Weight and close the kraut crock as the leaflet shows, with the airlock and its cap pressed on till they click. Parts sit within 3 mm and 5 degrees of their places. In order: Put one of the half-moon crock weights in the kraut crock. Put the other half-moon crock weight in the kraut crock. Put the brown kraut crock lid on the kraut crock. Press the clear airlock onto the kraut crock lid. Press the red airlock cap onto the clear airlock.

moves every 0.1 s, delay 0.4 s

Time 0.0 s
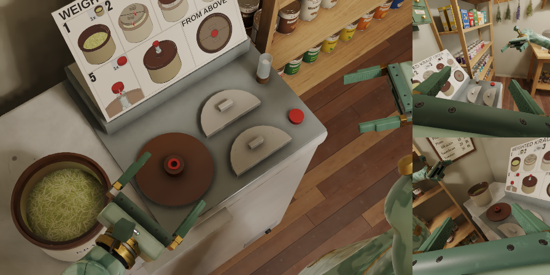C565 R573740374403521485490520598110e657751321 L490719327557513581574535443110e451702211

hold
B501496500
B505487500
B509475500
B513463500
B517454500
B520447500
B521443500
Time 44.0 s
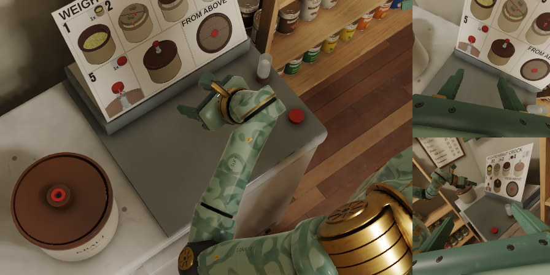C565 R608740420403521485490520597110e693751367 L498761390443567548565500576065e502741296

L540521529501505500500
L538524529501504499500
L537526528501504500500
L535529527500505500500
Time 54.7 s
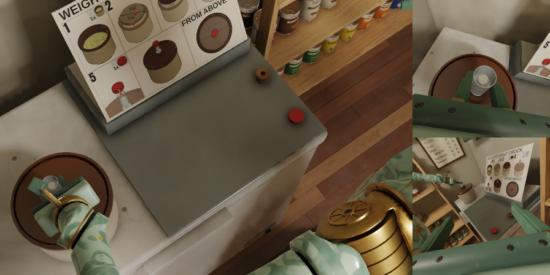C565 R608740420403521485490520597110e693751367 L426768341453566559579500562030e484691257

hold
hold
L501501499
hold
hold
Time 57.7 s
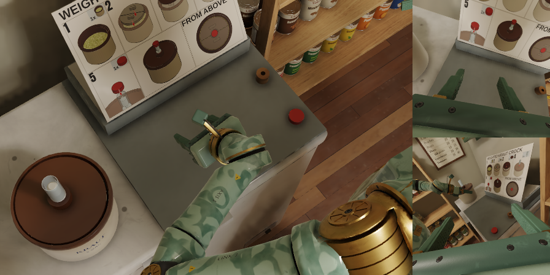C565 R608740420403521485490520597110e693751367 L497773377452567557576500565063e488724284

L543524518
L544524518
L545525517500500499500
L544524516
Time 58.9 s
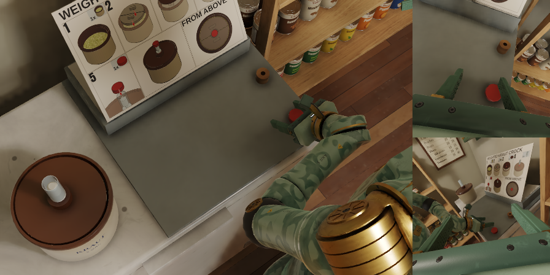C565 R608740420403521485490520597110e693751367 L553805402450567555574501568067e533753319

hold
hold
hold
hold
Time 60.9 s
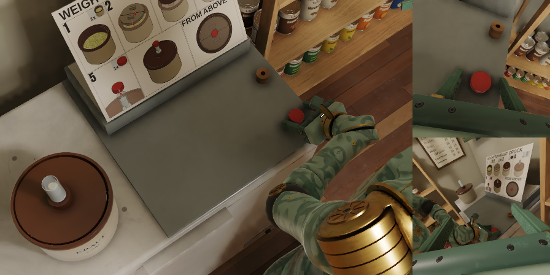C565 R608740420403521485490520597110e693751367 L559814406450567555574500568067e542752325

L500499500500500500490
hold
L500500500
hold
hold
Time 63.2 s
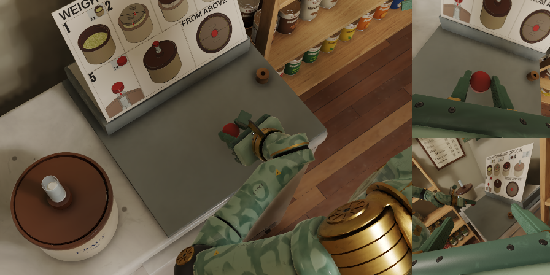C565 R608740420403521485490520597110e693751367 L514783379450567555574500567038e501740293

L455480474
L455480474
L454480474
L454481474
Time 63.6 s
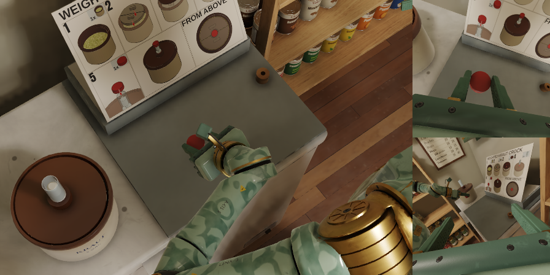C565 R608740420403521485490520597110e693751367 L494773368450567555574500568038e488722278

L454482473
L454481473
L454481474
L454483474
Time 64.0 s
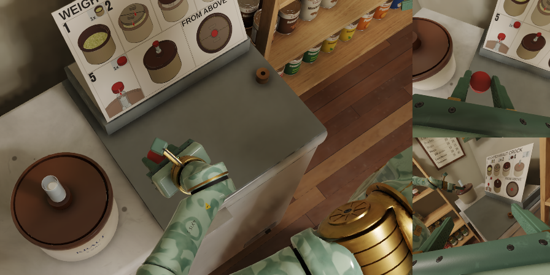C565 R608740420403521485490520597110e693751367 L474765356450567554574500567038e483702264

L455484474501500500500
L457487475
L461489477
L472493483
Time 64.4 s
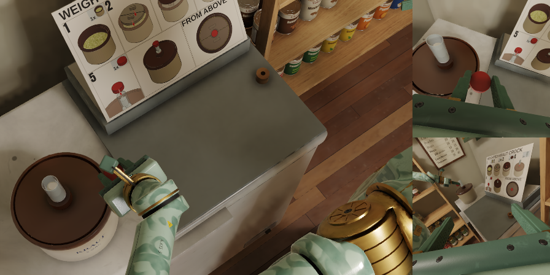C565 R608740420403521485490520597110e693751367 L454757345450568554574500567038e486684254

L483495490
L492498496
hold
hold
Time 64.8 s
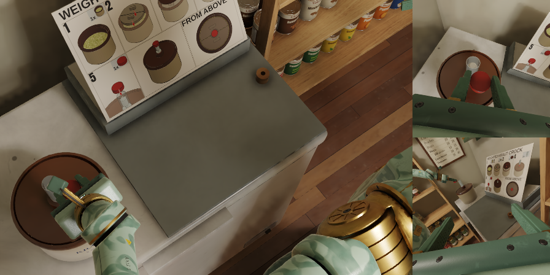C565 R608740420403521485490520597110e693751367 L437752334450567555574500567037e488675249

hold
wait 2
L501500500
hold
hold
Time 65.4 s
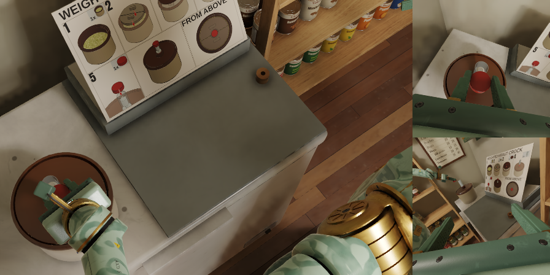C565 R608740420403521485490520597110e693751367 L434751332450567555574500567038e489673249

L497500503
L493501508
L488502515
L484502518
L487504514
L493506507
L497506503
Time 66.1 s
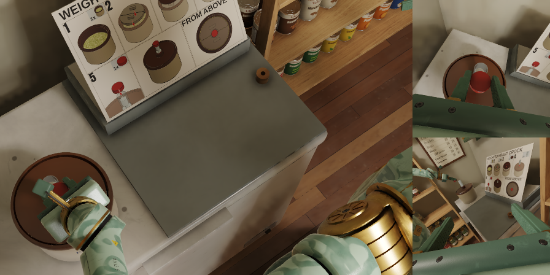C565 R608740420403521485490520598110e693751367 L432752334450567555574500567038e488675251

L499506501
L500507500
L501509500
L501510500
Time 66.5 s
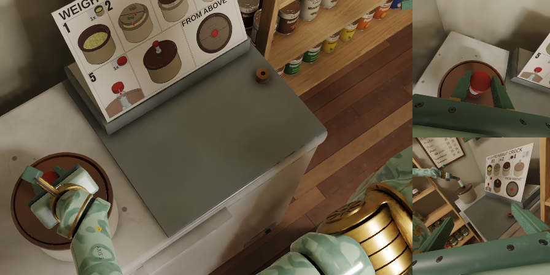C565 R608740420403521485490520597110e693751367 L427754340451568555574500567038e485682254

L501511500
hold
L501510500
L501507500
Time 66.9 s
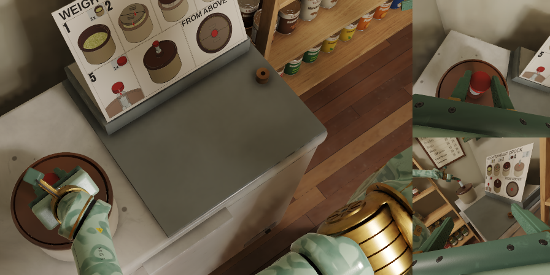C565 R608740420403521485490520597110e693751367 L427757340450567555574500567038e485685255

L501503500
L501500500
L502497500
hold
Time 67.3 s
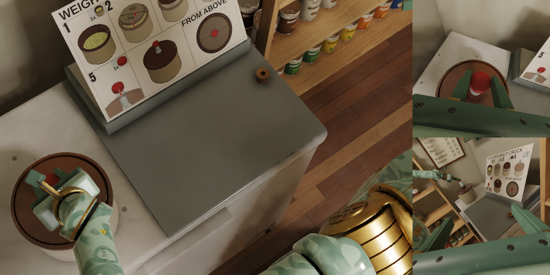C565 R609740420403521485489520598110e693751367 L427757340449566555574500568037e485685255

hold
hold
L500498500
L500500500501500500522
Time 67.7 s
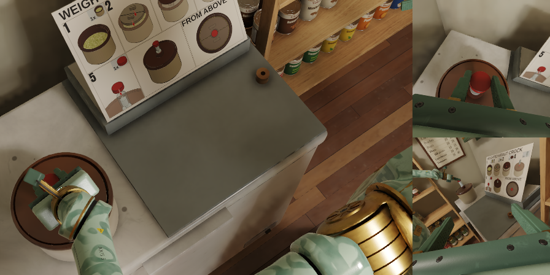C565 R608740420403521485490520597110e693751367 L427757340450567554574500568037e485684255

hold
hold
hold
hold
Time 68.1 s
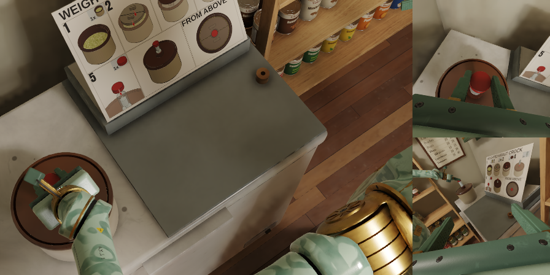C565 R608740420403521485490520597110e693751367 L427757340450568554574500567037e485685255

L503498496
L507494492500500500504
L513489486
L519484479500500500523e510470486
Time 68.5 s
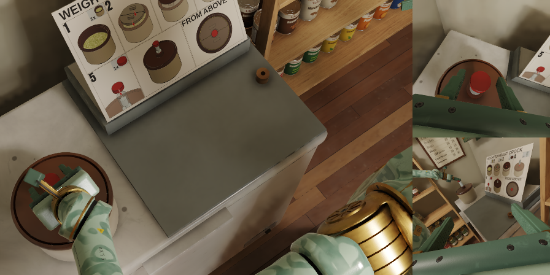C565 R608740420403521485490520597110e693751367 L427757340450567555574500567059e485685255

L524481473e516466480
L527479470500500500517e520465479
L525480471e522470479
L522483476500501499506e521477482
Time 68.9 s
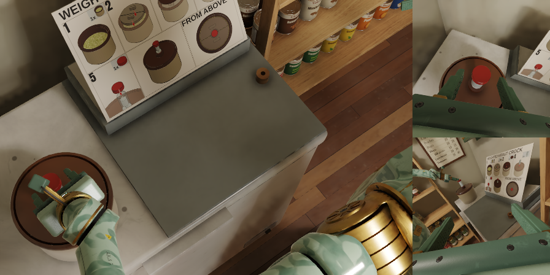C565 R608740420403521485490520597110e693751367 L431754335450567555574500567078e486679253

L515488483
L509493490500500500500
L504497496
hold
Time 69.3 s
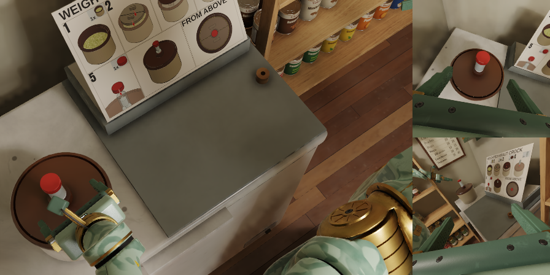C565 R608740420403521485490520597110e693751367 L442745323450567555574500568110e494665244

hold
hold
hold
hold
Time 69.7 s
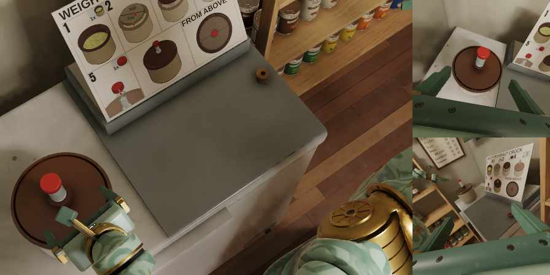C565 R608740420403521485490520597110e693751367 L445742320450567555574500567110e500660240

L500499500
hold
hold
hold
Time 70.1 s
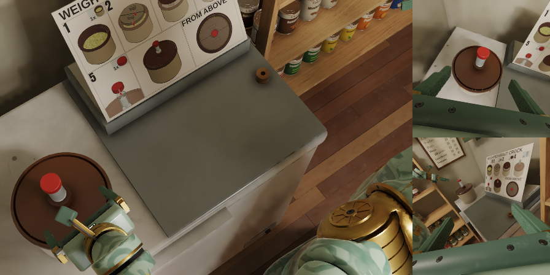C565 R608740420403521485490520597110e693751367 L445742320450567555574500567110e500660240

hold
hold
hold
hold
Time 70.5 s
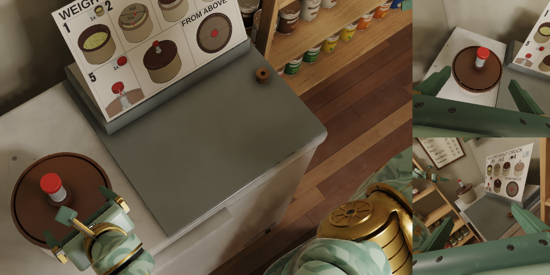C565 R608740420403521485490520597110e693751367 L445742320450567555574500567110e500660240

done
